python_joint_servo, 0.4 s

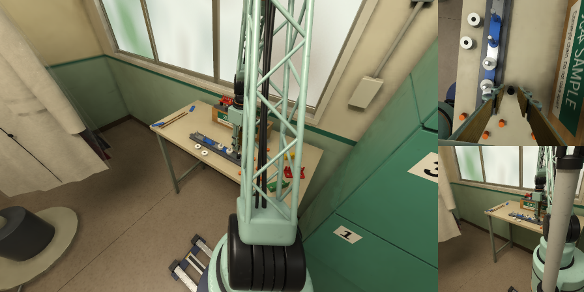R joints 54 30 128 0 23 -54, 373 -469 43, 0 0 -100, -1 -100 0, 39. Torso joints 80. Base. Camera 31 144 665, 45 -58 -68, -79 -61 0
arm.servo_j([0.941, 0.521, 2.232, 0.001, 0.393, -0.936])
arm.gripper.move(0.039)
torso.move(0.080)
base.move(0.000, 0.000, 0.000)

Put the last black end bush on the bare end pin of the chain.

arm.servo_j([0.942, 0.527, 2.238, 0.001, 0.378, -0.937])
